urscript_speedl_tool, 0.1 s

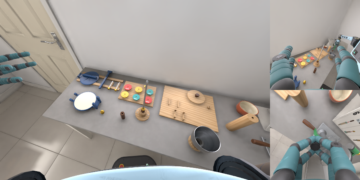R 725 444 92, 3 100 0, 91 -3 41, 0, tips 19 -3 130, 19 6 131, -19 5 130, -19 -4 130. L -369 213 263, 91 7 40, 40 -26 -88, 112, tips 19 66 131, 19 -66 131, -19 -66 131, -19 66 131. Base. Camera 1444, 0 79 61, 100 0 0

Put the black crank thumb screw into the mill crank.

speedl(in_tool([0.000, 0.009, 0.007, 0.00, 0.00, 0.00]), a=5) # right
rq_move(254) # right
set_thumb([0.000, 0.000, 0.000]) # right
set_index([0.000, 0.000, 0.000]) # right
set_middle([0.000, 0.000, 0.000]) # right
set_ring([0.000, 0.000, 0.000]) # right
speedl(in_tool([0.002, 0.001, 0.011, 0.00, 0.00, 0.00]), a=5) # left
rq_move(0) # left
set_thumb([0.000, 0.000, 0.000]) # left
set_index([0.000, 0.000, 0.000]) # left
set_middle([0.000, 0.000, 0.000]) # left
set_ring([0.000, 0.000, 0.000]) # left
set_base([0.000, 0.000, 0.00])
